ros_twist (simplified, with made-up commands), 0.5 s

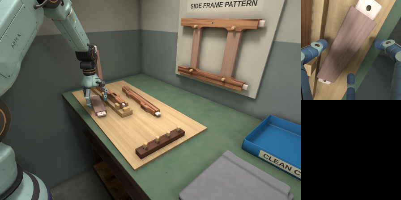R 398 317 61, 0 0 -100, -94 35 0, 98, tips 0 -57 147, 49 28 146, -49 29 146. Base. Camera 24 -461 467, 64 62 -45, 69 -72 -1

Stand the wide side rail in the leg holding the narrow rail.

twist: {linear: {x: 0.000, y: 0.000, z: -0.030}, angular: {x: 0.00, y: 0.00, z: 0.00}}
gripper: {position: 0.098}
thumb: {thumb_x: 0.000, thumb_y: 0.000, thumb_z: 0.000}
index: {index_x: 0.000, index_y: 0.000, index_z: 0.000}
middle: {middle_x: 0.000, middle_y: 0.000, middle_z: 0.000}
cmd_vel: {linear: {x: 0.000, y: 0.000}, angular: {z: 0.000}}
